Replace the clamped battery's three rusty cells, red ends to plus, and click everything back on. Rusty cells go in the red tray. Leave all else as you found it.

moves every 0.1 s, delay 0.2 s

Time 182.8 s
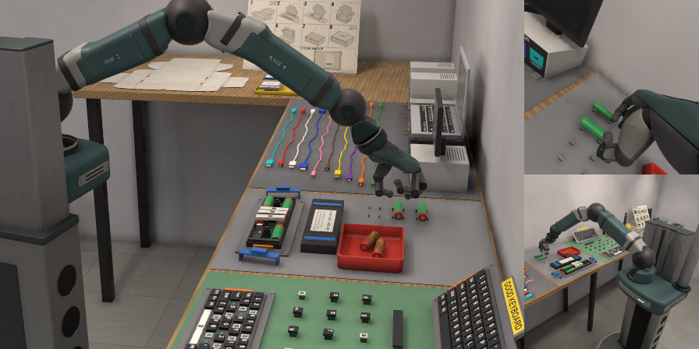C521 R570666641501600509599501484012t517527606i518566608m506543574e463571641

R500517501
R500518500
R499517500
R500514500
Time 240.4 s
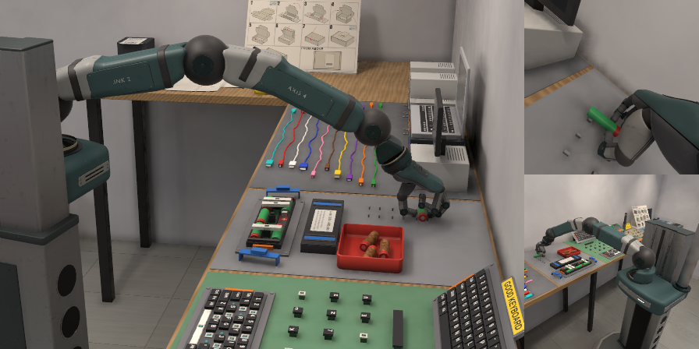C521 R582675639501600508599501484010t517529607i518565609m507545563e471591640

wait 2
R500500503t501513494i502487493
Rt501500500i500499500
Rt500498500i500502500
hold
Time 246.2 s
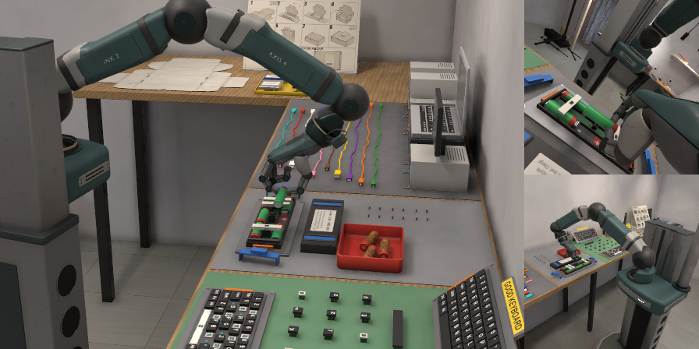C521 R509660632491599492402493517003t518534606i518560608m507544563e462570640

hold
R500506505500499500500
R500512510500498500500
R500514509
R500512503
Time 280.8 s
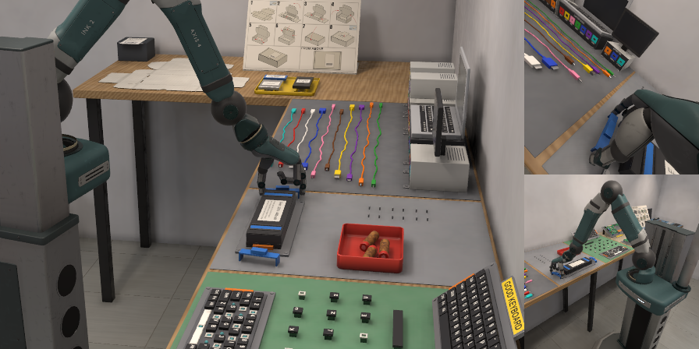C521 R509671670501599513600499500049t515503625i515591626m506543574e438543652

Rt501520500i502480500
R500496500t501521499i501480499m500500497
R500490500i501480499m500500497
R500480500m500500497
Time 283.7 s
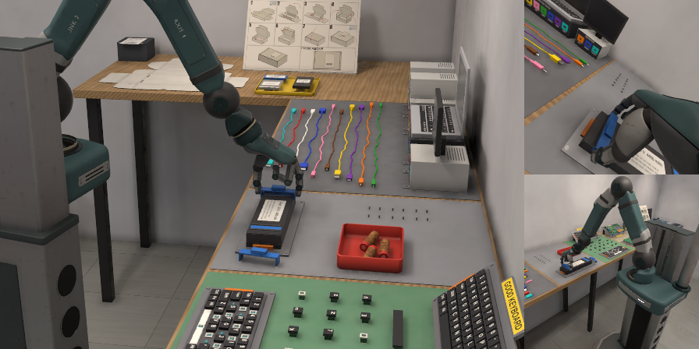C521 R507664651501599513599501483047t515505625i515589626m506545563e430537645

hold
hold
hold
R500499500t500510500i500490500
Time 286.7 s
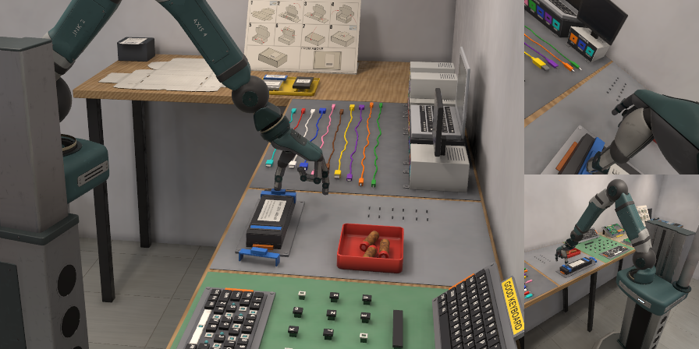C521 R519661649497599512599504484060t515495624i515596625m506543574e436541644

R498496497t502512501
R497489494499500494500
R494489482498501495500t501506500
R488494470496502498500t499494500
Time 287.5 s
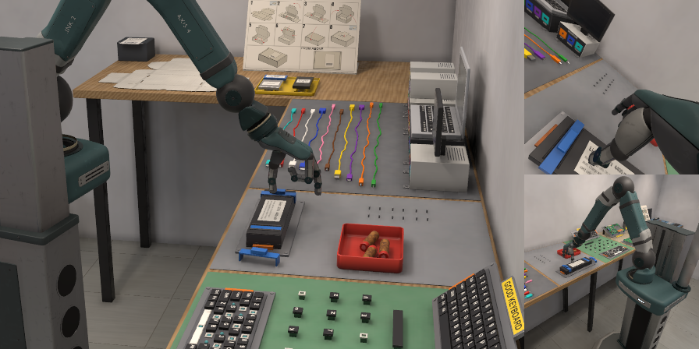C521 R514657635503600506598498482054t515501625i515596625m506543574e429537640

R480500443493504502500
R480500443493504502500
R479500443493504502500
R480501444493504502500
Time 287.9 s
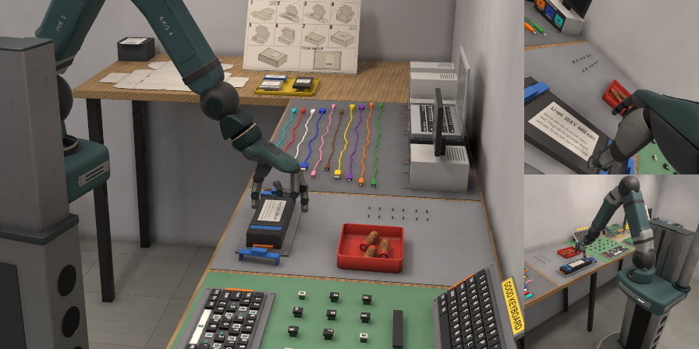C521 R505657610500600495597499476057t515498625i515596625m506543574e425535632

R483506452494504502500
R486512463496503502500
R491516477
R496516489
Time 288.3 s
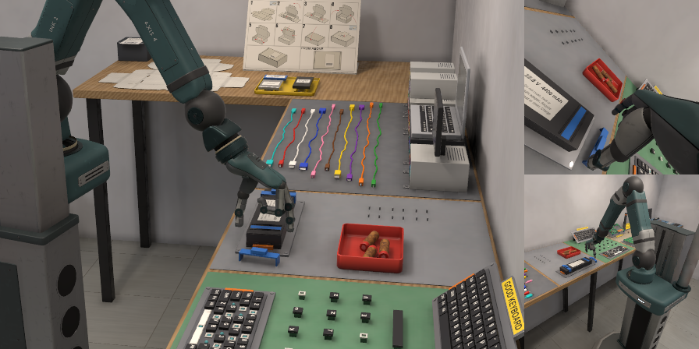C521 R499659593498599488596499471057t515498625i515596625m506543574e423536628

R499510497499500500500
hold
hold
hold
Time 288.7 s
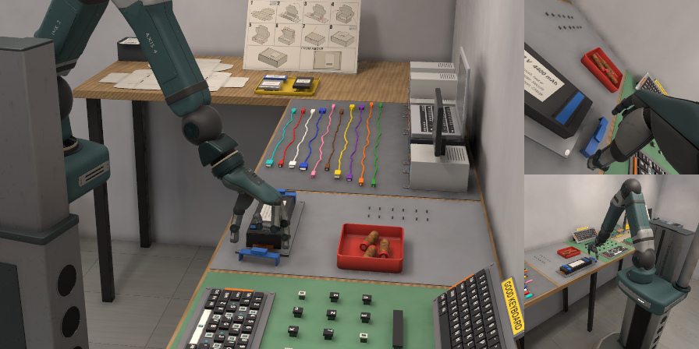C521 R497664589496599486596499471057t515498625i515596625m506543574e427538624

R499507500
R499514500
R499517500
R500516500
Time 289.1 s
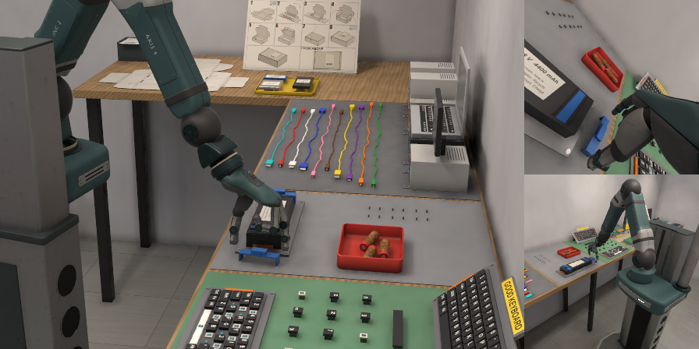C521 R497666589496599486596499470057t515498625i515596625m506543574e428540623

R500510500
hold
hold
hold
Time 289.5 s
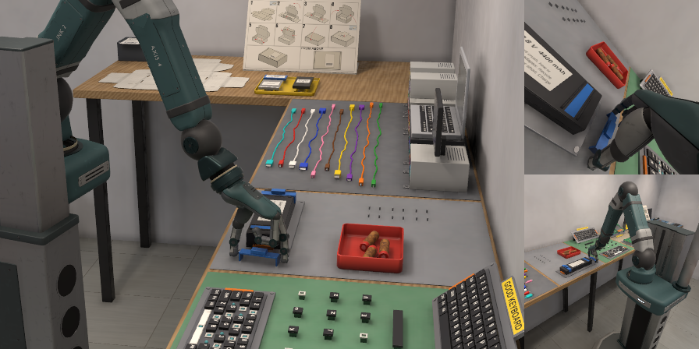C521 R497671589496599486596499470057t515498625i515596625m506543574e431542621

Rt500504500i500495500
hold
Ri500495500
Rt500503500i500495500
Rt500504500i500495500
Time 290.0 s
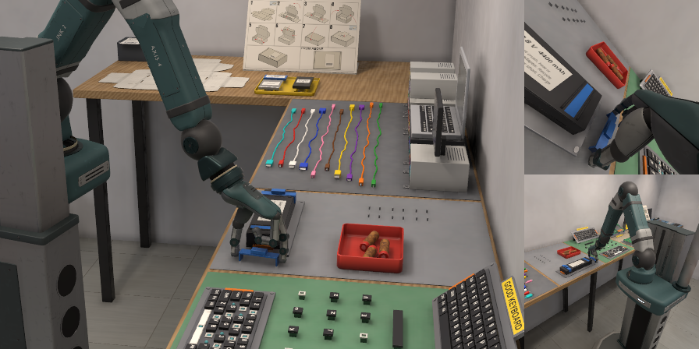C521 R497671589496599486596499470051t515501625i515591625m506543574e431542621

Rt500501500i500499500
Rt500506500i500494500m500500499
Rt500514500i501486500m500500497
Rt501521500i502479500
Rm500500497
R500496500t501522499i501479499m500500497
R500489500m500500497
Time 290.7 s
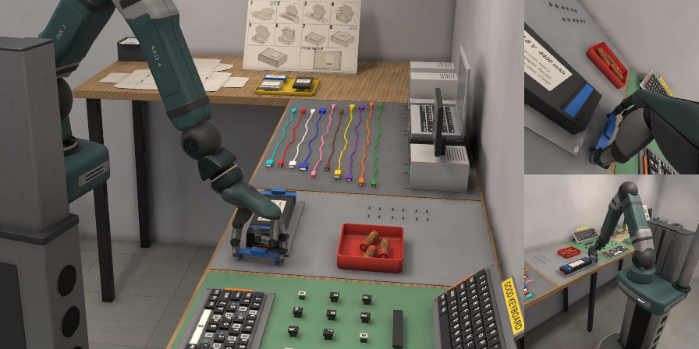C521 R497671589496599486596499470047t515503625i515588625m506543572e431542621

R500479501m500500497
R500469502t501521499m500500497
R502469510501498501500
R504479523502495503500m500500497
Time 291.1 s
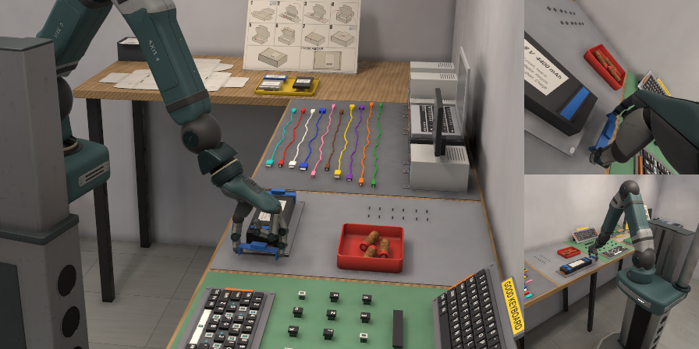C521 R497666589497599486596499470047t515504625i515588626m506543568e428539623

R507491535502492505500
R509498541503491506500
R508502537502492505500m500501498
R505507524501495503500
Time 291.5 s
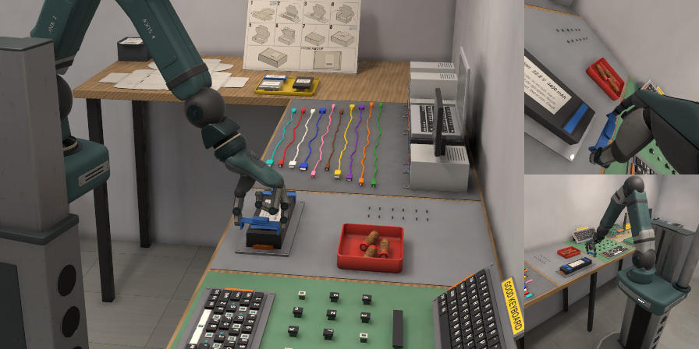C521 R498657599493599488598504478047t515504625i515588626m506544565e423535630

R502509511501498501500
R501506505
hold
hold
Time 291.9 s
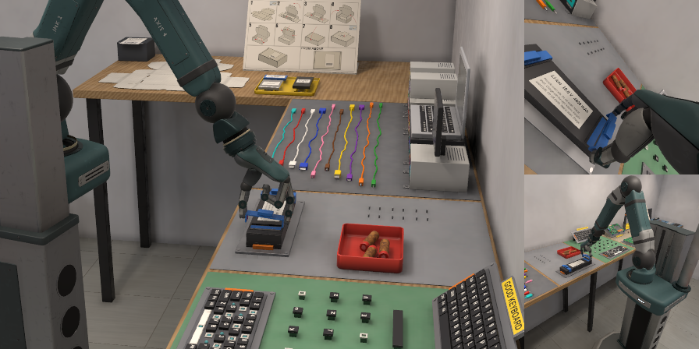C521 R500660607490599489598508485047t515504625i515588626m506545563e425536631

hold
R502502499
R503504499
R501504500
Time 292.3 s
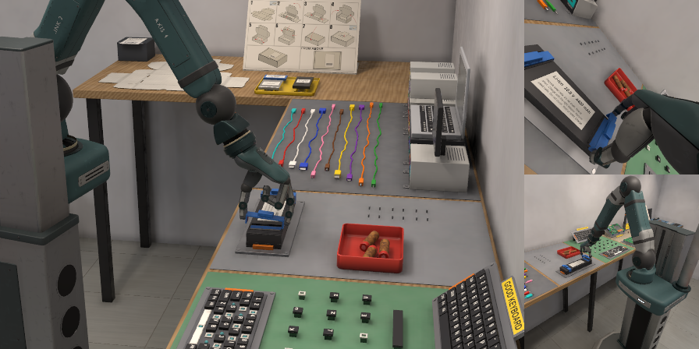C521 R500660607490599490598508485047t515504625i515588626m506545563e425536631

R497502501499499499500
R496502501499499498500
R498503500499500496500
R499505500499501495500
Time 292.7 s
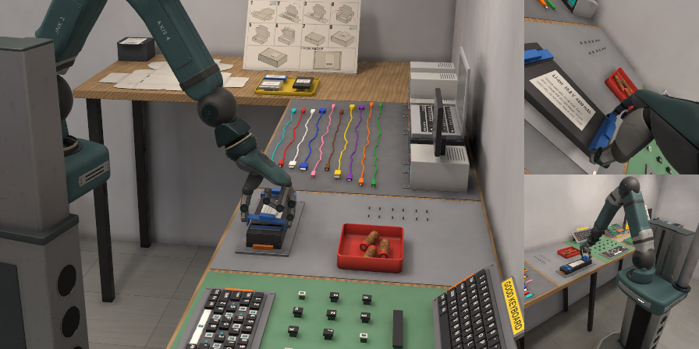C521 R500661607491599489599508485047t515504625i515588626m506545563e426536631

R499506500498500495500
R500505500499500496500
R500505500499500498500
R500505500
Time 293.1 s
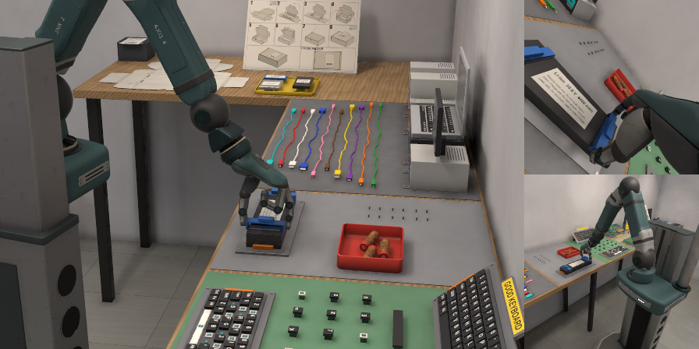C521 R500663607497599487599501485047t515504625i515588626m506545563e427537631

R500505500
hold
hold
hold
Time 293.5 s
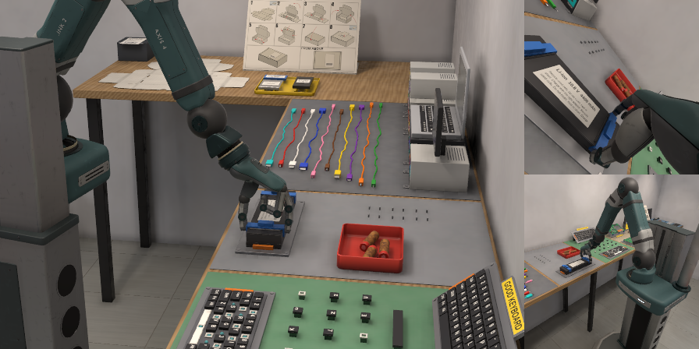C521 R500665607499599486599499485047t515504625i515588626m506545563e428538630

R501500500t500516499i501484499
Rt500505500i500495500
R500499500t500499500i500501500
R500498500t500498500i500504500
R500494500t500496500i500505500
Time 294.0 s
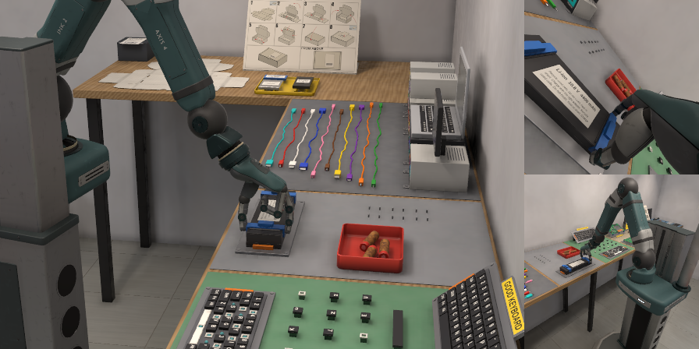C521 R500665607499599486599499485049t515503624i515588625m506545563e428538630

R501490500
R506484499
R512481498i500502500m500499504
R522486497501500500500i500502500m500500506
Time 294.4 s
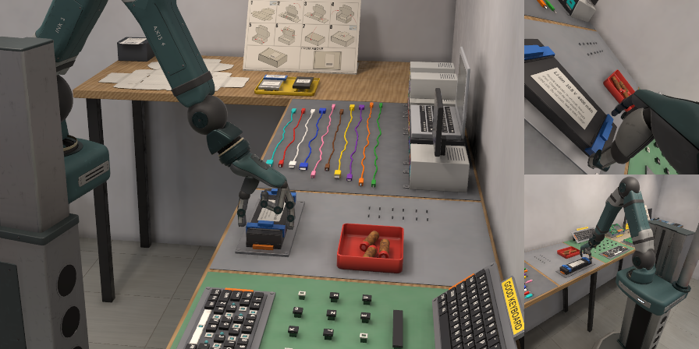C521 R501661607499599486599499485055t515499624i515593626m506545563e426536631

R529495496m500500506
R525505497i500501500m500500506
R515511498m500500505
R506514500m500499504
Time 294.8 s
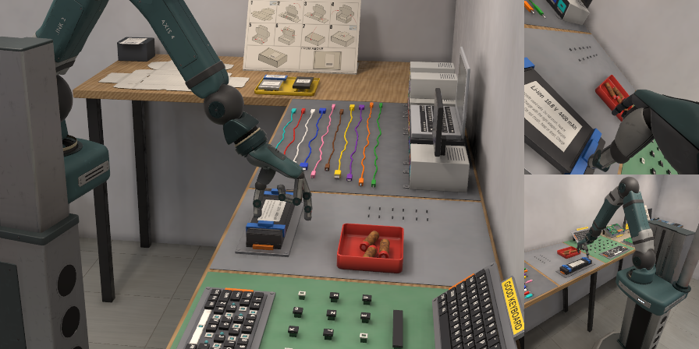C521 R511659606498599487599500485056t515498624i515595625m506544570e429538630

R502514500m500500503
R499518501
R498521501500500499500t500504501
R497521501
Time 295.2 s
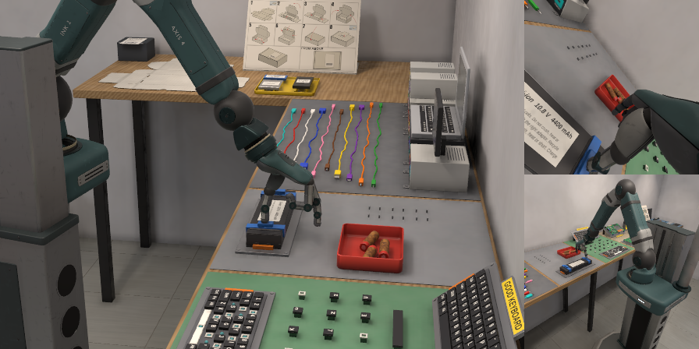C521 R513661605497599488599501485060t515494624i515596625m506544574e432540629

Rt499506501
Rt498507502
Rt497508502
hold
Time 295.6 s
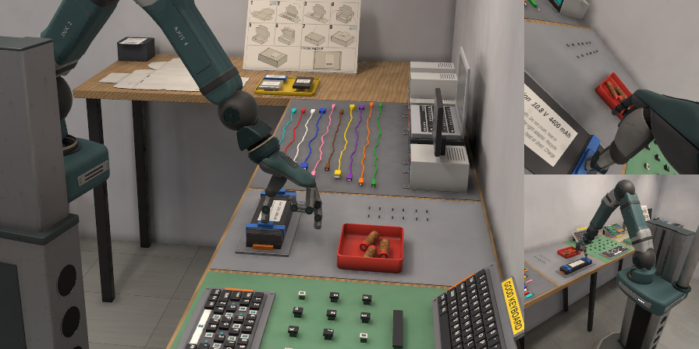C521 R513661605494599489599504484061t517494624i515596625m506544574e433540629

Rt496509501
Rt495509501
Rt495510501
R497519504t494503501i500507499
R498514504t494498500i501510498
R498506504t493496499
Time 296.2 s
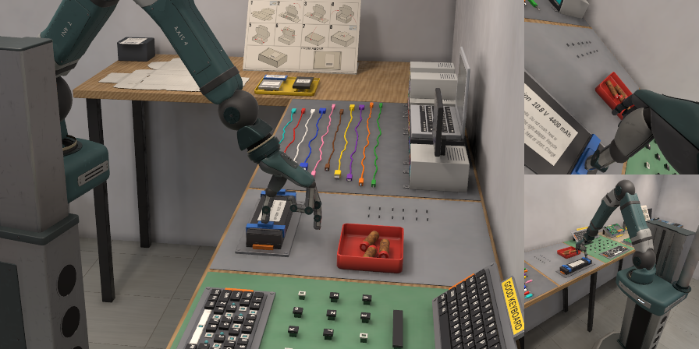C521 R513661604494599489599505484060t518495624i515597625m506544574e433540629

R497490505t493495498
R496471506t494495498
R490456511t500496499
R481455515499498498500t503497500
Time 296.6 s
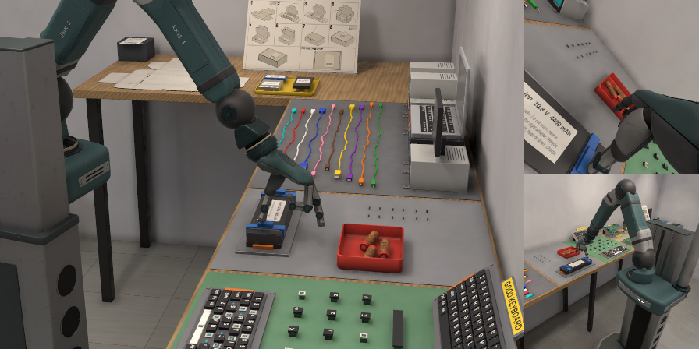C521 R512659605496599489599502484068t512492623i516605624m506544574e431540630

R474462518500498499500t504498500
R471471519500498500500
R477480515500498500500t502500500
R485488510
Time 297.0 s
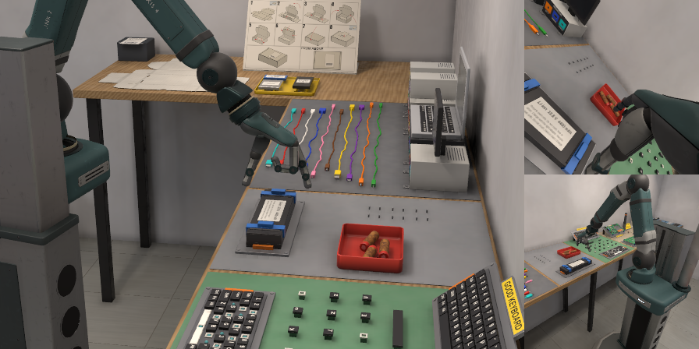C521 R504642611499599488599499486072t514488623i516605624m506544574e415531636

R494495505
R498499502
hold
hold
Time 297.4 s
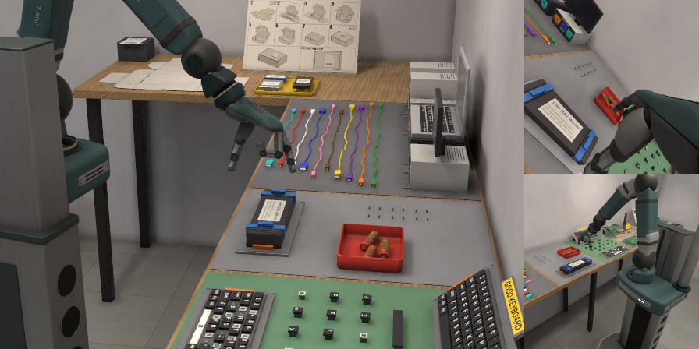C521 R498637614499599488599499488072t515488623i516605624m506544574e405528639

hold
hold
hold
hold
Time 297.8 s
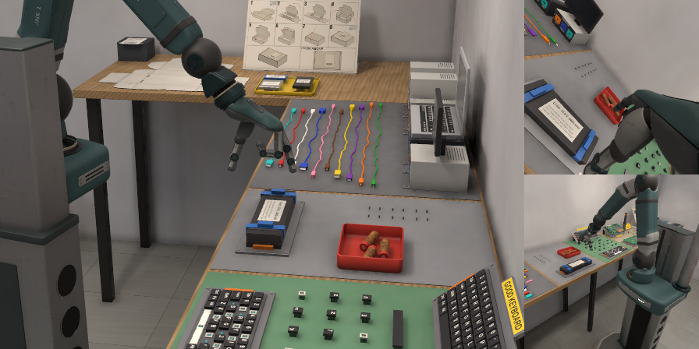C521 R498637614499599488599499488072t515488623i516605624m506544574e405528639

hold
hold
